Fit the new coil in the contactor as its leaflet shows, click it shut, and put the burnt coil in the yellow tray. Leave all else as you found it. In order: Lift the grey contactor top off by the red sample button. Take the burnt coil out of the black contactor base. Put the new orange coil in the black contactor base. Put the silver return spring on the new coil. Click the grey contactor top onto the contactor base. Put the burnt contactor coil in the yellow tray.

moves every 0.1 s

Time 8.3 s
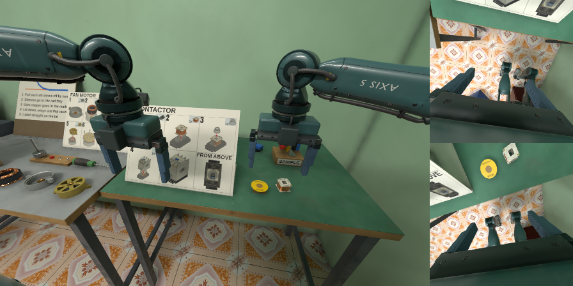C528 R537557329500600501597500477110e594515281 L460554318500600500597500477110e395496280

hold
R500499500 L500499500
R500495500e500495500 L500495500e500495500
R500489500e500489500 L500489500e500489500
R500484500e500484500 L500484500e500484500
R500481500e500481500 L500481500e500481500
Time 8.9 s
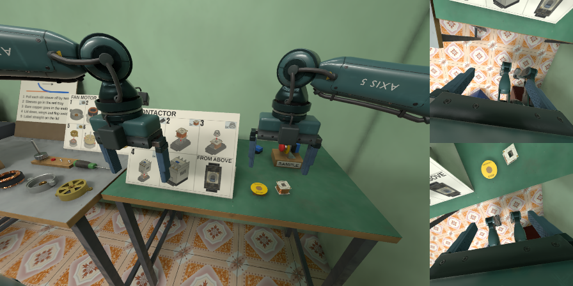C528 R537557329500600501597500477110e594515281 L460554318500600500597500477110e395496280

R500477500e499478500 L500477500e500479499
R500475500e499478500 L500475500e500479499
R500476500e499479500 L500476500e500479499
R500479500e500480500 L500479500e500479500
R500480500e500479500 L500480500e500479500
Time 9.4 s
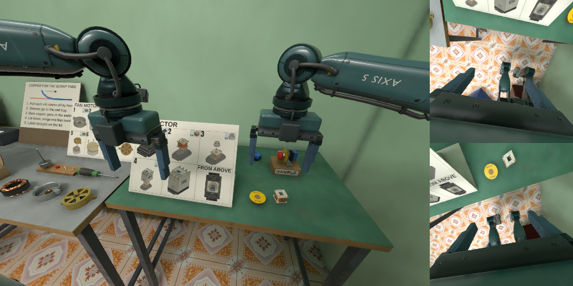C528 R537555329500600501597500477110e593514281 L460552318500600501597500477110e395495279

R500480500e500479500 L500480500e500479500
R500481500e500480500 L500481500e500480500
R500482500e500481500 L500481500e500481500
R500482500e500481500 L500482500e500481500
R500480500e500480500 L500480500e500480500
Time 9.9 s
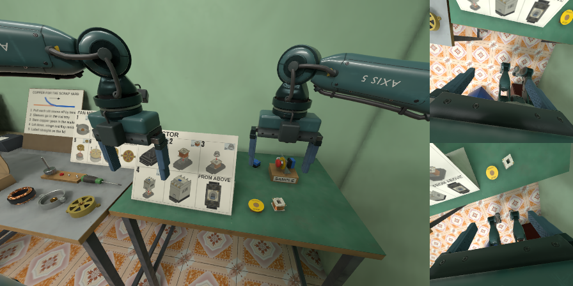C528 R537556329500600501597500477110e593514281 L460552318500600500597500477110e395495279

R500480500e500480500 L500480500e500480501
R500479500e500480500 L500480500e500480500
R500481500e500481500 L500481500e500480500
R500481500e500481500 L500481500e500480500
R500480500e500480500 L500480500e500480500
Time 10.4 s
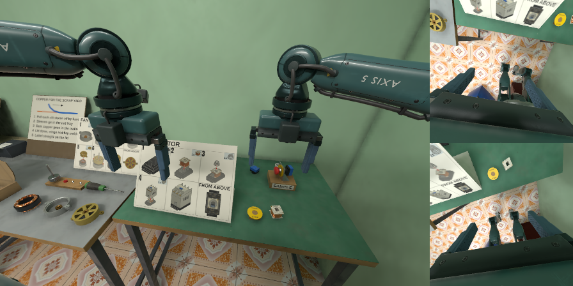C528 R537556329500600501597500477110e594514281 L460552318500600501597500477110e395495279

R500479500e500480500 L500479500e500480500
R500480500e500480500 L500480500e500480500
R500480500e500480500 L500480500e500480500
R500480500e500480500 L500480500e500480500
R500481500e500480500 L500481500e500480500
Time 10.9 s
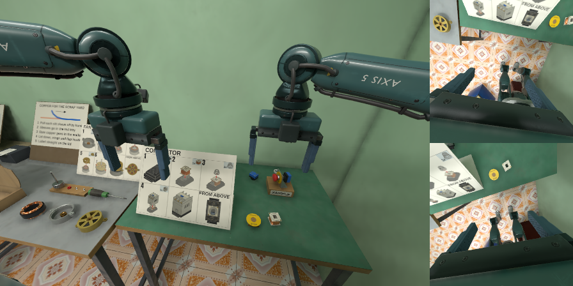C528 R537555329500600501597500476110e593514281 L460552318500600501597500477110e395495279

R500483500e501481500 L500483500e500481501
R500486500e501482500 L500486500e499482502
R500491500e501488500 L500491500e499487501
L500496500
hold
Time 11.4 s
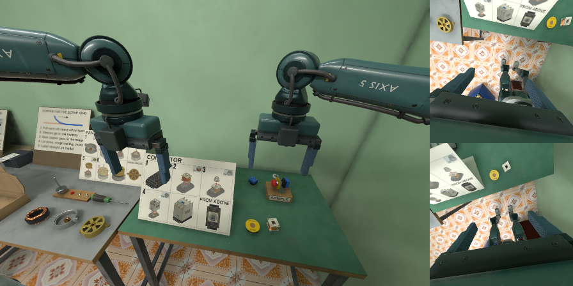C528 R537558329500600501597500477110e594515281 L460554318500600500597500477110e395496280

R500499500
hold
hold
hold
B503502494
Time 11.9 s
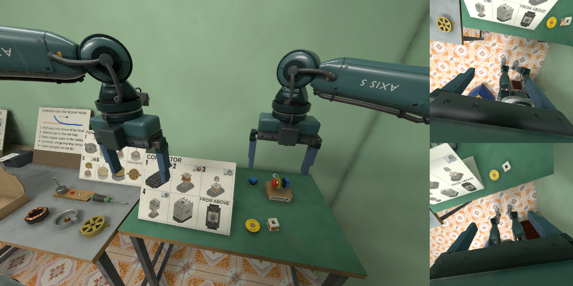C528 R537557329500600501597500477110e594515281 L460554318500600501597500477110e395496280

B508505483
B515508470
B521512458
B526515447
B530517438
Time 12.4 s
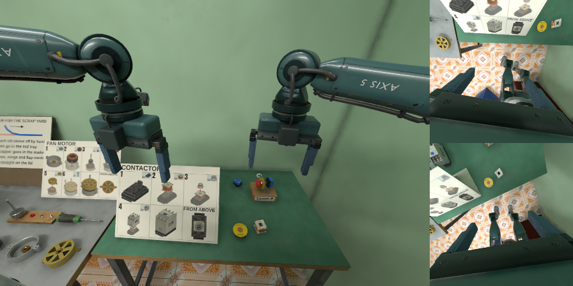C528 R537557329500600501597500476110e594515281 L460554318500600501597500477110e395496280

B534518432
B536519427
B537519425
B537519425
B535519428
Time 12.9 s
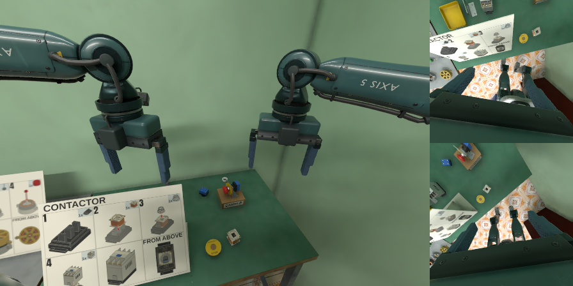C528 R537557329500600501597500477110e593515282 L460554318500600500597500477110e394496275

B533518432
B530516439
B525513449
B519511459
B514508471
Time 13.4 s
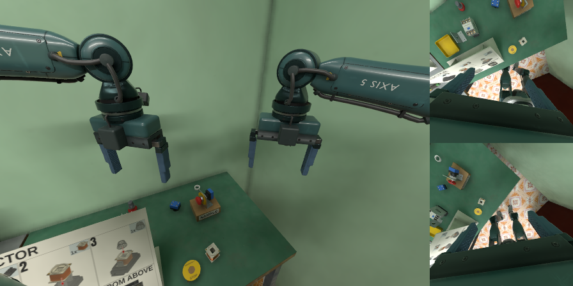C528 R537557329500600500597500477110e593515281 L460554318500600500597500477110e394496277

B508505484
hold
hold
hold
hold
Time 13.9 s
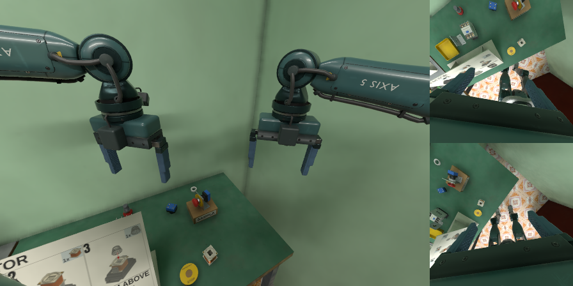C528 R537557329500600501597500477110e594515281 L460554318500600501597500477110e395496280

hold
hold
hold
hold
L499500501
L497499502501498500500
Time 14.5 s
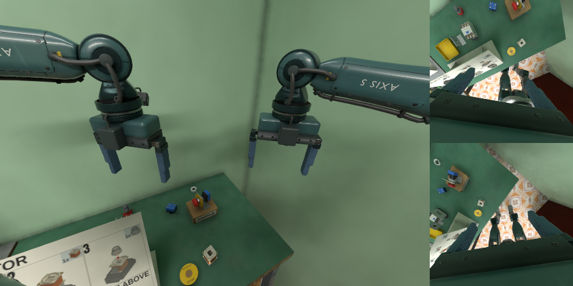C528 R537557329500600501597500477110e594515281 L460554318500600501597500477110e395496280

L493498504501495500500
L488497505501492500500
L484497507502489499500e493501489
L481496509503487499500e491501486
L477496510503485499500e489504486
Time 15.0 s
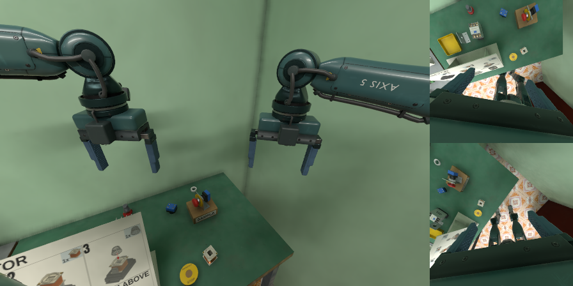C528 R537557329500600501597500477110e594515281 L453552321501600504600499493110e391497275

L473496510503482499500e487507485
L469496510503480498500e486509483
L467497509503478498500e485511483
L465499508502477497500e485513483
L463502507502476496500e484516482
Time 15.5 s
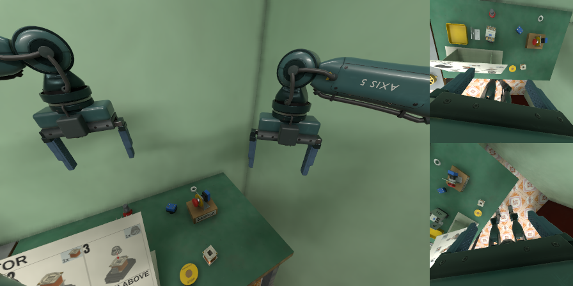C528 R537557329500600501597500477110e594515281 L434551327504599510593493536110e383503266

L463504506501475496500e484518483
L463507505500474496500e485520485
L464511504499474495500e486523487
L467515503498475494500e486526489
L470518503497475494500e487528492
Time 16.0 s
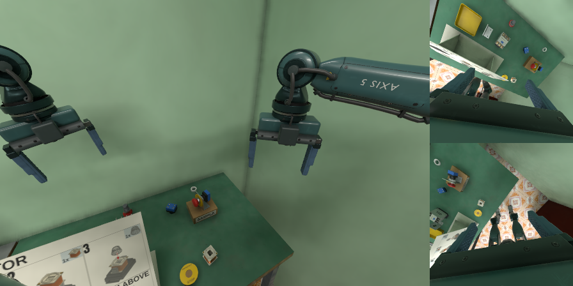C528 R537557329500600501597500477110e594515281 L414556329509599512564485575110e375515258

L474522503496476494500e489528495
L479524503496477495500e491529498
L484526504495478496500e493529503
L489527505494480496500e495529507
L494527506493482497500e497527511
